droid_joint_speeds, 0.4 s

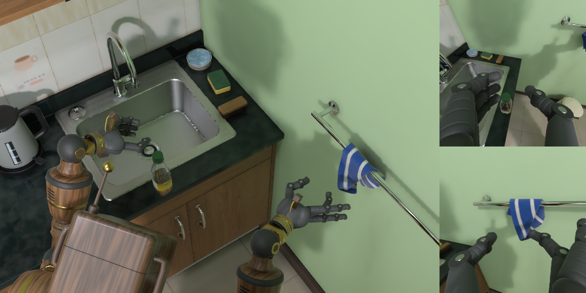R joints 10 0 129 -32 -60 110, 615 -345 506, 88 -46 -9, -47 -88 0, 56, tips 0 -38 145, 23 102 129, 0 36 146, -23 103 129. L joints 38 14 111 43 -91 76, 680 184 539, 71 -50 -50, -58 -81 0, 42, tips 0 31 145, 23 -29 146, 0 -29 147, -23 -29 147. Torso joints 771. Camera -313 -319 1884, 59 15 -79, 22 -98 -3

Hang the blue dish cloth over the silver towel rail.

[-0.04, 0.01, 0.10, 0.13, -0.02, -0.09, 0.56, 0.000, 0.000, 0.000, 0.000, 0.000, 0.000, 0.000, 0.000, 0.000, 0.000, 0.000, 0.000, 0.00, 0.01, 0.00, 0.01, 0.00, 0.00, 0.66, 0.000, 0.000, 0.000, 0.000, 0.000, 0.000, 0.000, 0.000, 0.000, 0.000, 0.000, 0.000, 0.000]
